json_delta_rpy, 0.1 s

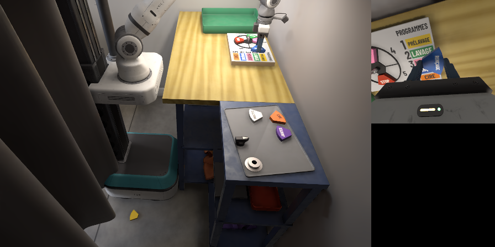R 661 185 968, 0 -1 -100, -13 -99 1, 50. Base. Camera 365 -912 1517, -5 70 -72, 100 6 0

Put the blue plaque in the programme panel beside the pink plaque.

{"arm": {"position": {"x": 2.2, "y": 26.9, "z": -0.5}, "rotation": {"roll": 0.1, "pitch": 0.0, "yaw": 6.0}, "grip": 0.41}}
